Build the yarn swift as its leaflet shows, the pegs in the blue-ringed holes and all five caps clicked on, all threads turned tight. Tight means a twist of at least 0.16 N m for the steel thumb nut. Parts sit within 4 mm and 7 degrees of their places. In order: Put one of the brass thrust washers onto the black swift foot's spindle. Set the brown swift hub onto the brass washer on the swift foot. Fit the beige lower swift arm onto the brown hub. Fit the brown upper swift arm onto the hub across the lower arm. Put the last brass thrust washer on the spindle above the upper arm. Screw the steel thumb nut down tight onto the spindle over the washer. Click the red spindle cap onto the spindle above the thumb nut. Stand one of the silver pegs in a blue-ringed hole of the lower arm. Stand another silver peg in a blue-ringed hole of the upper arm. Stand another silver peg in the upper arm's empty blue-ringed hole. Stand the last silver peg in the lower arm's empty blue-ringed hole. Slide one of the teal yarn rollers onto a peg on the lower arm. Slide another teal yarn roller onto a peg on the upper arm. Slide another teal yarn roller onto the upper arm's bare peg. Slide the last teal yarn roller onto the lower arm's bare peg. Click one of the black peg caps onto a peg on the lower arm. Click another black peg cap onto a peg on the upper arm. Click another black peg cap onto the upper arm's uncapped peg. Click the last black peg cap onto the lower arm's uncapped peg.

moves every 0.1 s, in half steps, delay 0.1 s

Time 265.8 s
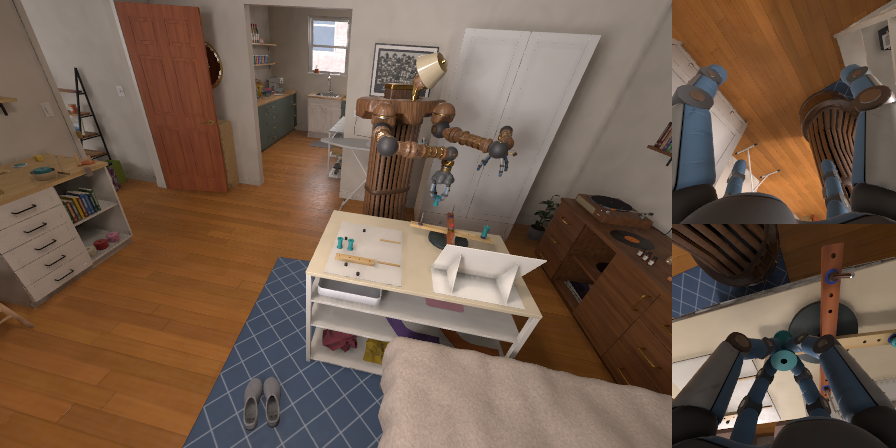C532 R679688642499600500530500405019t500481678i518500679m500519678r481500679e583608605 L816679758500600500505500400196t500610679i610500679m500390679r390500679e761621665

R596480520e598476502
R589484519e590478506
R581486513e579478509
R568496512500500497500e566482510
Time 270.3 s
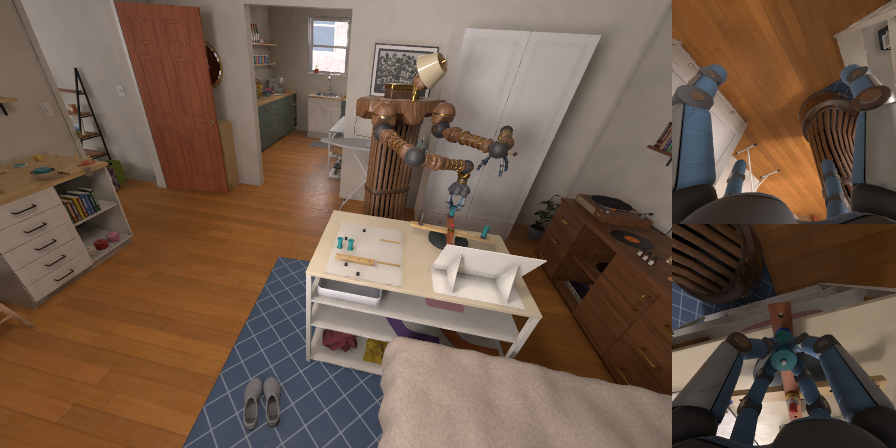C532 R709712651501600499530499405019t500481678i518500679m500519678r481500679e617623608 L816679758500600500505500400196t500610679i610500679m500390679r390500679e761621665

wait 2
R501504496t500505497i490500495m500492495r510499495
Rt500500501i499500500m500499500r501500500
R501504499t500499500i501500500m500501500r499500500
Rt500499500i501500500m500501500r499500500
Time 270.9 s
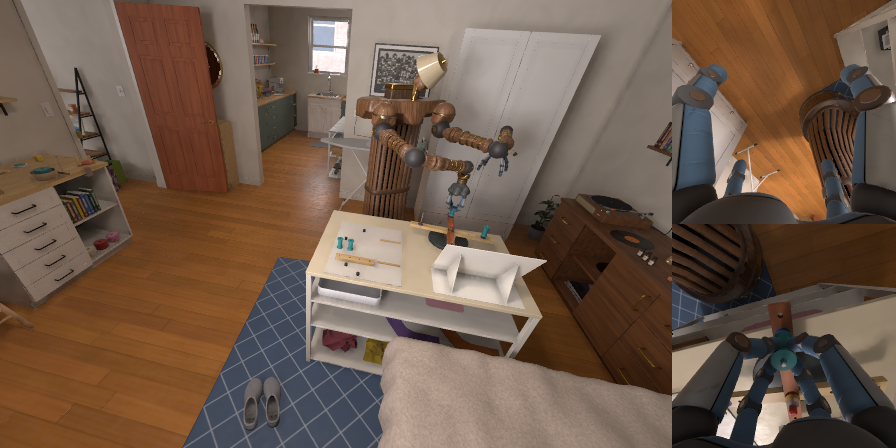C532 R710713651501600499530499405022t500479679i520499680m500520679r479500680e617623608 L816680758500600500505500400196t500610679i610500679m500390679r390500679e761621665

R500502497t500498499i502500499m500502499r498500499
R500500497t500497499i502500499m500502499r498500499
Rt500492500i510500499m500509500r491500499
Rt500489501i513500500m500512501r488500500
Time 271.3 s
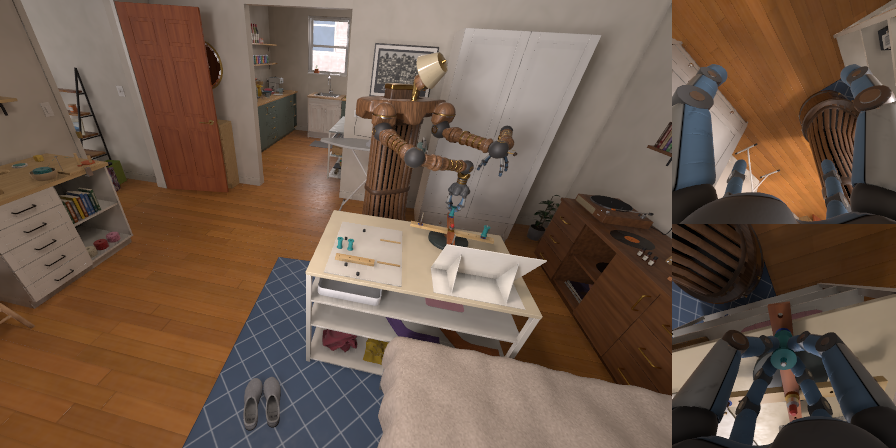C532 R709712651501600499530499405029t500475678i523499678m500524678r476500678e617623608 L816680758500600500505500400196t500610679i610500679m500390679r390500679e761621665

hold
Rm500506501
R500500497i502501500
R500486497
